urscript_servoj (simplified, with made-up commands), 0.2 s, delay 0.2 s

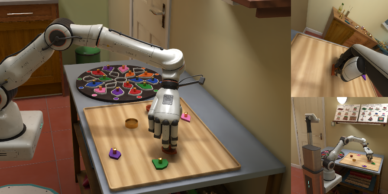R joints 8 41 67 -66 95 78, 708 -227 38, 1 0 -100, -26 -97 -1, 4, tips 22 51 176, 34 75 178, 9 79 178, -14 58 91, -30 56 82. Torso joints 359. Base. Camera 508 -1400 789, 8 90 -43, 100 -8 2
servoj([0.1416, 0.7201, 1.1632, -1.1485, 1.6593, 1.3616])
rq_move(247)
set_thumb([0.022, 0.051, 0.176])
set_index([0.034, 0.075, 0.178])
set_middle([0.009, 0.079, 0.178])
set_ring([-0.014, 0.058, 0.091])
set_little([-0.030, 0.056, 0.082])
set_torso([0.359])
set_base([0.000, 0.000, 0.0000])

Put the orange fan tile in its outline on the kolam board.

servoj([0.1420, 0.7153, 1.1564, -1.1525, 1.6710, 1.3493])
rq_move(255)
set_thumb([0.023, 0.061, 0.174])
set_index([0.033, 0.069, 0.176])
set_middle([0.009, 0.073, 0.175])
set_ring([-0.014, 0.058, 0.085])
set_little([-0.029, 0.058, 0.077])
